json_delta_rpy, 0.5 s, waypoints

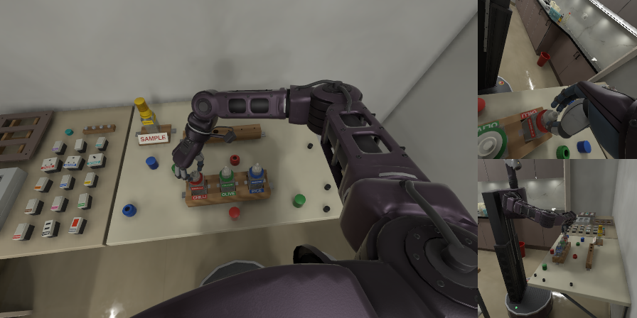R 420 7 151, -4 -1 -100, -43 90 1, 24, tips 12 21 104, 20 57 105, 5 57 105, -9 35 51, -18 33 46. Base. Head -19 58. Camera 117 -24 660, 51 -17 -84, -32 -95 0

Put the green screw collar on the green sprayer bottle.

{"arm": {"position": {"x": 36.3, "y": 19.5, "z": 21.1}, "rotation": {"roll": 0.1, "pitch": -0.9, "yaw": -9.1}, "grip": 0.64, "thumb": {"thumb_x": 0.1, "thumb_y": -13.9, "thumb_z": 0.0}, "index": {"index_x": -0.2, "index_y": 14.0, "index_z": 0.0}, "middle": {"middle_x": 0.0, "middle_y": 14.0, "middle_z": 0.0}, "ring": {"ring_x": 0.1, "ring_y": -1.1, "ring_z": 4.3}, "little": {"little_x": 0.8, "little_y": -0.9, "little_z": 3.5}}, "head": {"pan": 0.1, "tilt": 0.0}}
